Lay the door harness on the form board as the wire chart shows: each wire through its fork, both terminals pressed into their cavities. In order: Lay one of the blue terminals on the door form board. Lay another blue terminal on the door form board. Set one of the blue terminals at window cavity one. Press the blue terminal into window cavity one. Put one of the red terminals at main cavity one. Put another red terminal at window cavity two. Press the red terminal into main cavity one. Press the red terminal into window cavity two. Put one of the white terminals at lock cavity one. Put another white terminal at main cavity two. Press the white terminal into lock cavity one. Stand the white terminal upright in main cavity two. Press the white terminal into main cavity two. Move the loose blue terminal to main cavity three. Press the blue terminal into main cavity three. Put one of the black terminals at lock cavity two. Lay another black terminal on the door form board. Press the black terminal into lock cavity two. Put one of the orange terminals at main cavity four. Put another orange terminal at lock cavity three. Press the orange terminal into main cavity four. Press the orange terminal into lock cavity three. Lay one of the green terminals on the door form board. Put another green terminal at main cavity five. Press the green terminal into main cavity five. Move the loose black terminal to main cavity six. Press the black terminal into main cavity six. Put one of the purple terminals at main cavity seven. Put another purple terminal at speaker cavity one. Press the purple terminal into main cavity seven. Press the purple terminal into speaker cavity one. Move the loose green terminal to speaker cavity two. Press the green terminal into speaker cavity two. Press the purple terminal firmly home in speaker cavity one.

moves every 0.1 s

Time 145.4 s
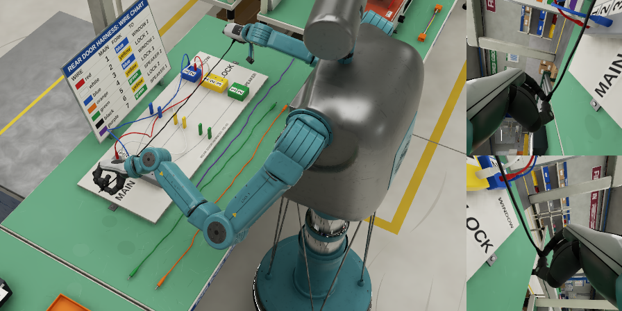C550 R499834672507578562412475541000t518536606i519556608m507545563e586814614 L401834498452580464580524446000t518464606i519444608m506455563e493809449

L499501499
hold
hold
hold
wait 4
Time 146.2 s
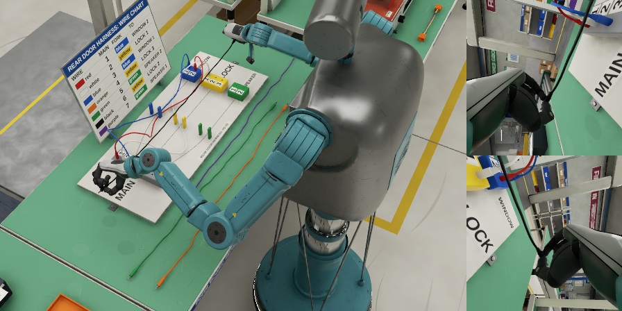C550 R499834672507578562412475541000t518536606i519556608m507545563e586814614 L401834498452580464581524446000t518465606i519444608m506455563e493809449

hold
hold
hold
hold
hold
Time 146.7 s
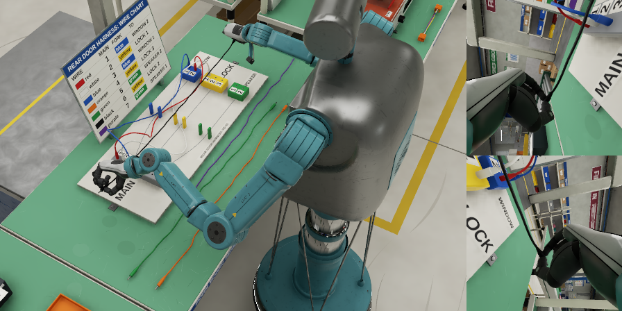C550 R499834672507578562412475541000t518536606i519556608m507545563e586814614 L401834498452580464581524446000t518465606i519444608m506455563e493809449

hold
hold
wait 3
R500517502t500505498i501495497 L499517499500499501500t500494497i501505497
R499534503499501501500 L498533499
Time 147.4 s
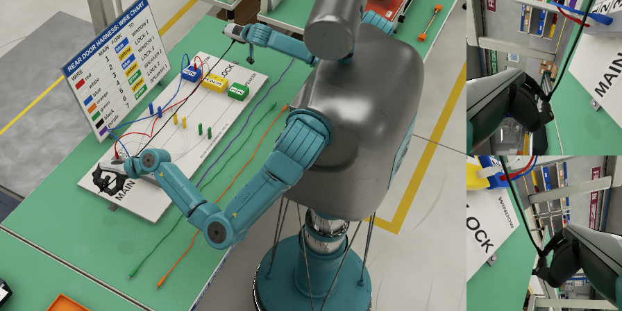C550 R499836673507578562412475541000t518536606i519556608m507545563e586814614 L401836498451579464581525446000t518465606i519444608m506455563e494810450

R498538504498501501500t500506497i501494497 L496538501501499500500t500493496i501506496
R496530504498500501500t500508496i501492496 L497530500502499499500t500491496i501508496
R498518503498500501500t500509495i501491495 L515518492502495498500t500490495i501509495
R500507500t501511494i502490494 L534507483501491497500t501489494i502510494
